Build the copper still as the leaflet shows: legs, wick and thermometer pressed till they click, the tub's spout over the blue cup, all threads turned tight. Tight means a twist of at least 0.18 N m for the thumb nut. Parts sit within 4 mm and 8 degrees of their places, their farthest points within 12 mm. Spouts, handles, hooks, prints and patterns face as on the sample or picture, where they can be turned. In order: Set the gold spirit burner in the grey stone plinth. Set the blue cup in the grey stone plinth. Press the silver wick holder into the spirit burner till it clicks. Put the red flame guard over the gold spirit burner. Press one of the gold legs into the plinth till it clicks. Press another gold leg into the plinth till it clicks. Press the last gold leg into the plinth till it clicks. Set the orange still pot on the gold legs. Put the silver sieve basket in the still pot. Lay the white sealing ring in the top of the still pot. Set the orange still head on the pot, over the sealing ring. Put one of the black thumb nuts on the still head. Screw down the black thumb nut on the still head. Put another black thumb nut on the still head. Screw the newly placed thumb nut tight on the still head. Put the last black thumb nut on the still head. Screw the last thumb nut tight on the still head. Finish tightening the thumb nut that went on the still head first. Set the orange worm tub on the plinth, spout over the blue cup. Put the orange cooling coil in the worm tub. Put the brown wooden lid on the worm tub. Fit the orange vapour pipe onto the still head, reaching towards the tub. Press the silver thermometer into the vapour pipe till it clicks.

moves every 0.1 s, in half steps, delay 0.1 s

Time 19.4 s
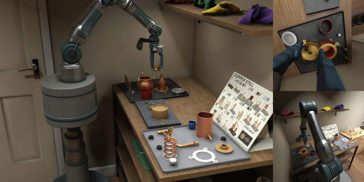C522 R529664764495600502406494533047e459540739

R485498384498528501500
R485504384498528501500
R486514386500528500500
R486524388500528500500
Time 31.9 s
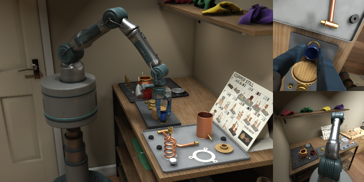C522 R534698647500600500402500478038e475566681

hold
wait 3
R500498500
hold
hold
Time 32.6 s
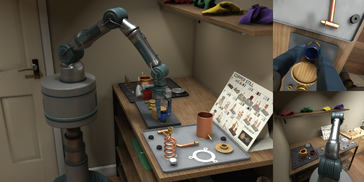C522 R534698647500600500402500478038e475566680

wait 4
R497498503
R497502503
R497506503
R497510503
R497510503
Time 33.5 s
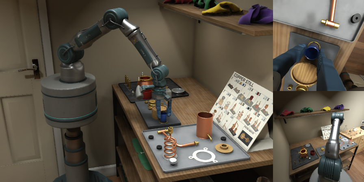C522 R534699647500600500402500478038e475567680

R496510502
R496508502
R496508502499502498500
R496506502
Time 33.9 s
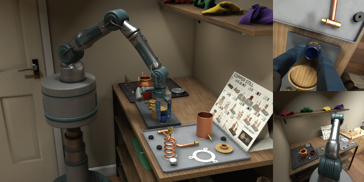C522 R534702647500600500402500478038e476568680

R498496501500500500500
hold
hold
hold
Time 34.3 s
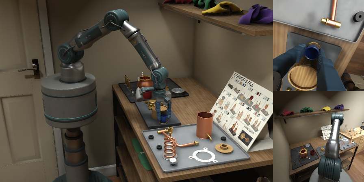C522 R534702647500600500402500479038e476568680

hold
hold
R496496502500500500511
hold
hold
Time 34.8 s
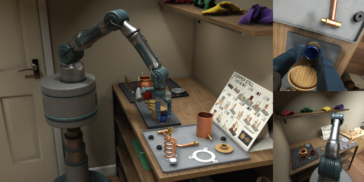C522 R534702647500600500402500479049e476568680

hold
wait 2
R496492502
R494482501
R494466501
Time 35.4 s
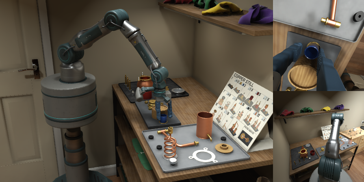C522 R533701647500600500402500479049e475567680

R495454502
R492448512500502500500
R490448526502504499479
R479456556502508499500
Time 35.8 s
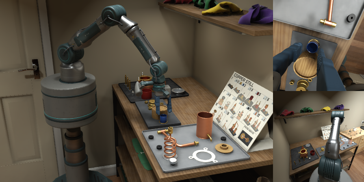C522 R532691649501600500402501480048e472560683

R469464582503516501500
R465472602504526505500
R464480609507532506500
R461488612507536506500
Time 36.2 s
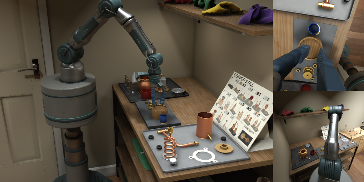C522 R526686668499600502400499496028e467550693

R460490610507540506500
R461490612507540506500
R461492612508540507500
R459496613508540507500
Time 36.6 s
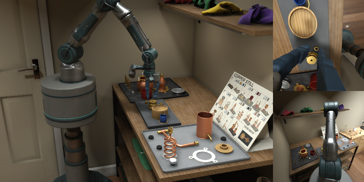C522 R518684691497600506403495524028e464544704

R461498612508540507500
R461498612508540507500
R461498612508540507500
R462500614507540510500
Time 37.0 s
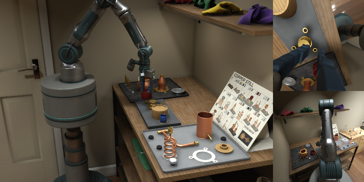C522 R510684714494599511414489551028e461540714

R462502614507538510500
R462504614507538510500
R461506612507540510500
R461510612505538511500
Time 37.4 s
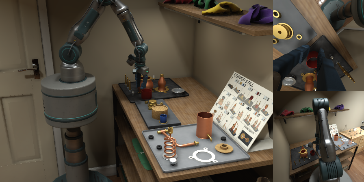C522 R502685737491598516433482572028e460539725

R463514611504536509500
R465522606503528507500
R468530594505520506500
R477540570504512505500
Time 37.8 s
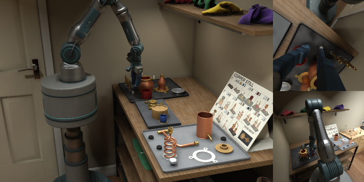C522 R495690758489597519450478584028e461541736

R484546542
R493538519502502499500
R498526505
R497512499
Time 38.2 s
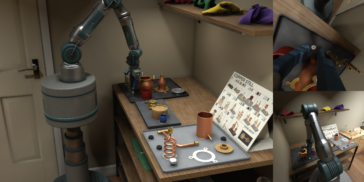C522 R493698764488597520453477585028e466546741

hold
hold
R500498500
hold
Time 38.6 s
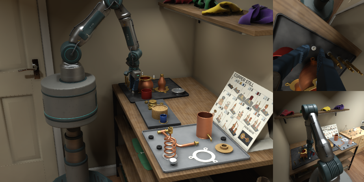C522 R493698764489597521453476585028e467547741

hold
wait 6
R496508500
R492520501
R493530499
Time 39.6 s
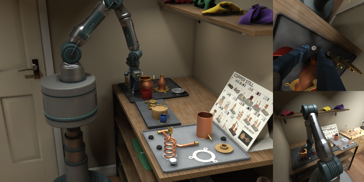C522 R493700764489597521453476585028e468548742

R498534496
R500530496
R500520496
R498508496500500500500
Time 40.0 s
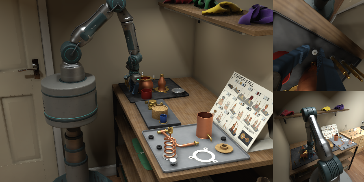C522 R492707763488597521453476585028e473553743

hold
hold
R500498500500500500480
hold
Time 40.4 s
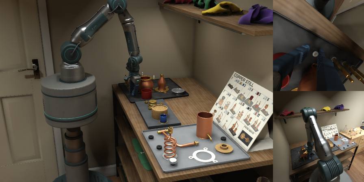C522 R492707763488597521453476585028e473553743

hold
hold
hold
hold
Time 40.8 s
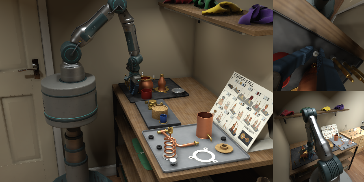C522 R493707763488597521453476585016e473553743

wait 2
R497490499
R497480499
R497468499
R500458496
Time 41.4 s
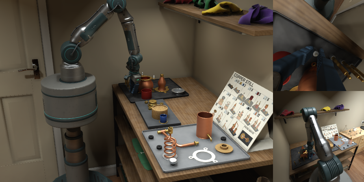C522 R493704763488597521453476585016e471551742

R510446478
R522438457
R536442433500502500500
R544454418
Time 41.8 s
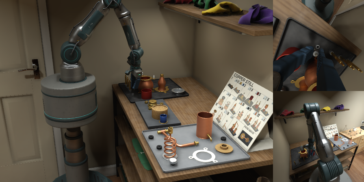C522 R497693755489597521453476585016e465544734

R550468407
R551476404
R553482404498502501500
R553486404
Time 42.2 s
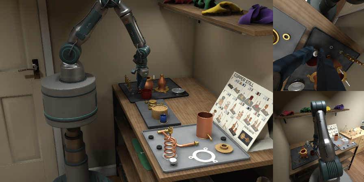C522 R508687736488597521454476586016e465543722

R553490404
R552494406499502498500
R548498412
R543504421
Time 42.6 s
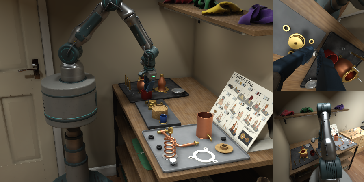C522 R519686716489597522455475586016e469547711

R532512439
R521520460
R509520481
R502518495
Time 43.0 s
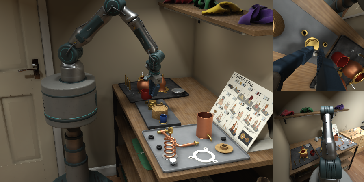C522 R525690707489597522455476586016e474553706

R499510503
hold
hold
R498496501
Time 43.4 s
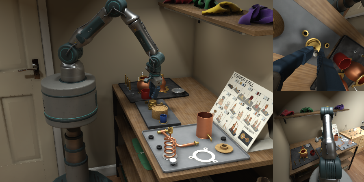C522 R525692707489597521455476586016e474554706

hold
hold
hold
R497496503
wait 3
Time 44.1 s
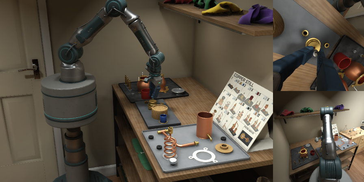C522 R525691707489597521455476586016e474553706

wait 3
R498500501
R498504501
R496508500498500501500
R496510500
R496510502
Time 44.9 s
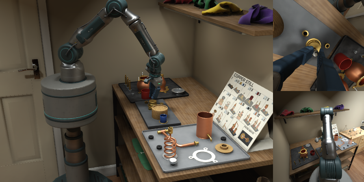C522 R525693707488597521455476586016e475555706

R498508501
R498508501
R498508501
R496510502
